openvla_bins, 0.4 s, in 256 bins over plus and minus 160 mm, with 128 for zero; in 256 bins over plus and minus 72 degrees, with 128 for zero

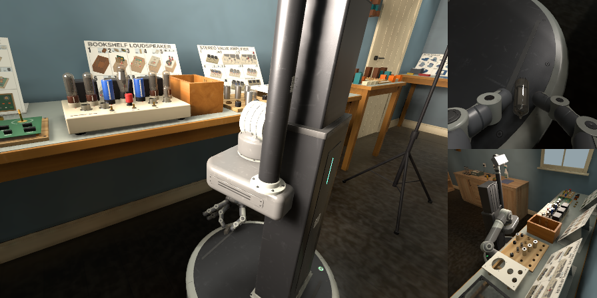R 23 372 1137, -34 84 -42, -92 -19 35, 25, tips 0 -26 176, 30 124 157, 0 23 178, -30 119 162. Base. Camera 1086, 4 -91 -41

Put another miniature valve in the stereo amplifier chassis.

128 128 128 128 128 128 28 128 134 129 128 129 127 128 124 129 128 128 127 128 128 128
